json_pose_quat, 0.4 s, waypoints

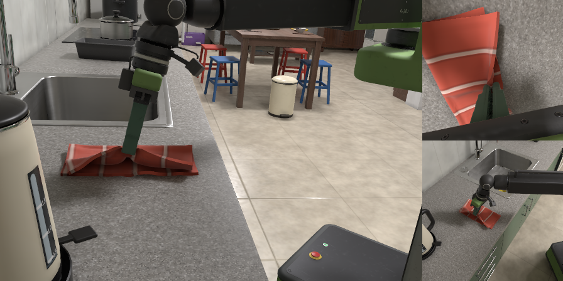R 277 936 959, 6 27 -96, -71 69 15, 4. Camera -272 1434 1261, 55 -75 -36, -79 -61 6
{"arm": {"position": [0.277, 0.936, 0.959], "rotation": [0.081, -0.377, 0.916, 0.113], "gripper": 0.004}}

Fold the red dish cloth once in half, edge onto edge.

{"arm": {"position": [0.279, 0.936, 0.959], "rotation": [0.080, -0.377, 0.916, 0.111], "gripper": 0.044}}
